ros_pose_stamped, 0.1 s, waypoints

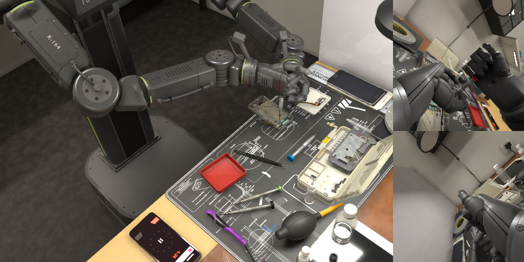R 568 195 167, 40 92 -1, 92 -40 -2, 0, tips 45 84 65, 19 39 47, 4 37 44, -10 35 39, -24 37 53. L 541 142 89, 7 -100 0, -100 -7 0, 12, tips 14 -22 91, 15 -57 92, 5 -36 62, -8 -34 55, -18 -33 50. Base. Camera 937 -415 763, -53 39 -75, 69 72 -11
right_pose: {position: {x: 0.5680, y: 0.1949, z: 0.1668}, orientation: {x: -0.599, y: -0.383, z: -0.585, w: 0.390}}
right_gripper: {position: 0.0000}
right_thumb: {thumb_x: 0.0454, thumb_y: 0.0843, thumb_z: 0.0654}
right_index: {index_x: 0.0195, index_y: 0.0391, index_z: 0.0474}
right_middle: {middle_x: 0.0038, middle_y: 0.0375, middle_z: 0.0442}
right_ring: {ring_x: -0.0100, ring_y: 0.0353, ring_z: 0.0389}
right_little: {little_x: -0.0240, little_y: 0.0373, little_z: 0.0530}
left_pose: {position: {x: 0.5411, y: 0.1421, z: 0.0886}, orientation: {x: 0.517, y: -0.482, z: 0.515, w: 0.484}}
left_gripper: {position: 0.0118}
left_thumb: {thumb_x: 0.0145, thumb_y: -0.0222, thumb_z: 0.0907}
left_index: {index_x: 0.0146, index_y: -0.0569, index_z: 0.0919}
left_middle: {middle_x: 0.0052, middle_y: -0.0363, middle_z: 0.0619}
left_ring: {ring_x: -0.0083, ring_y: -0.0337, ring_z: 0.0551}
left_little: {little_x: -0.0181, little_y: -0.0329, little_z: 0.0499}
base: {forward: 0.0000, left: 0.0000, turn_left: 0.000}

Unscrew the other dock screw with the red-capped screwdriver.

right_pose: {position: {x: 0.5674, y: 0.1947, z: 0.1666}, orientation: {x: -0.600, y: -0.385, z: -0.583, w: 0.389}}
right_thumb: {thumb_x: 0.0454, thumb_y: 0.0840, thumb_z: 0.0658}
right_index: {index_x: 0.0196, index_y: 0.0406, index_z: 0.0464}
right_middle: {middle_x: 0.0039, middle_y: 0.0392, middle_z: 0.0433}
right_ring: {ring_x: -0.0101, ring_y: 0.0365, ring_z: 0.0381}
right_little: {little_x: -0.0243, little_y: 0.0383, little_z: 0.0523}
left_pose: {position: {x: 0.5466, y: 0.1597, z: 0.0887}, orientation: {x: 0.544, y: -0.450, z: 0.543, w: 0.454}}
left_gripper: {position: 0.0131}
left_thumb: {thumb_x: 0.0143, thumb_y: -0.0219, thumb_z: 0.0911}
left_index: {index_x: 0.0149, index_y: -0.0571, index_z: 0.0919}
left_middle: {middle_x: 0.0052, middle_y: -0.0366, middle_z: 0.0613}
left_ring: {ring_x: -0.0083, ring_y: -0.0340, ring_z: 0.0550}
left_little: {little_x: -0.0179, little_y: -0.0329, little_z: 0.0500}
base: {forward: -0.0002, left: -0.0001, turn_left: 0.000}
